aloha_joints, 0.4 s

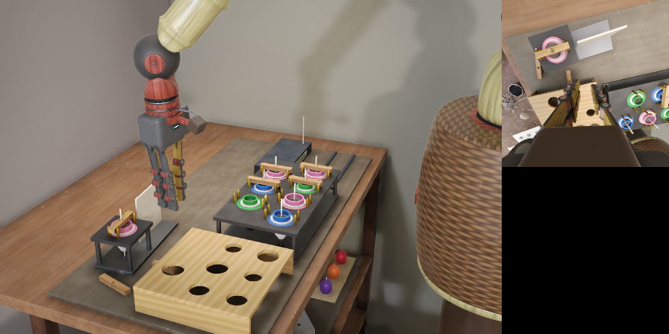R joints -24 37 33 69 -3 44 36, 637 254 151, -3 -6 -100, -17 -98 6, 24. Torso joints 419. Base. Camera 89 1158 687, 36 -84 -41, -92 -39 0
[-0.413, 0.651, 0.570, 1.201, -0.060, 0.762, 0.630, 0.18, 0.419, 0.000, 0.000, 0.000]

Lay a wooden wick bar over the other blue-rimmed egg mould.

[-0.511, 0.883, 0.437, 0.948, -0.063, 0.930, 0.798, 0.18, 0.419, 0.000, 0.000, 0.000]
